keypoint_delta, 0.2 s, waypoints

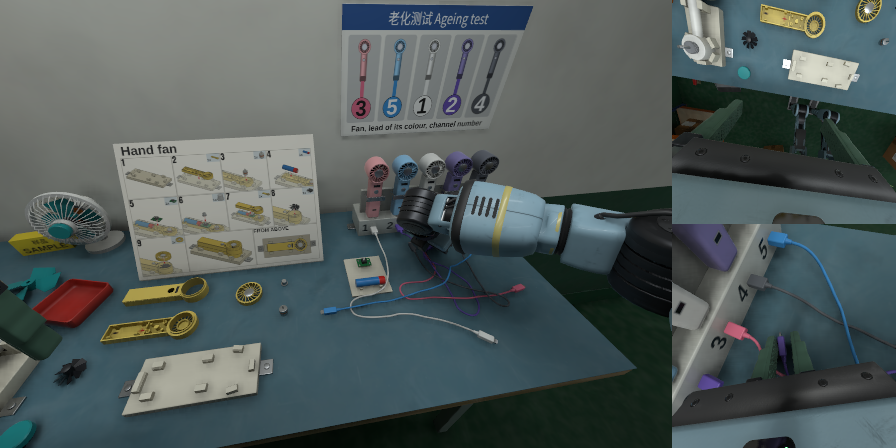R 257 438 479, 47 78 41, 66 0 -75, 20. L -321 218 103, 0 100 0, 99 0 10, 110. Base. Camera 453, 0 61 79, 100 0 0

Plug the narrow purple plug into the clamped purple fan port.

R498502499499502499499502499 L500500500 B500500500
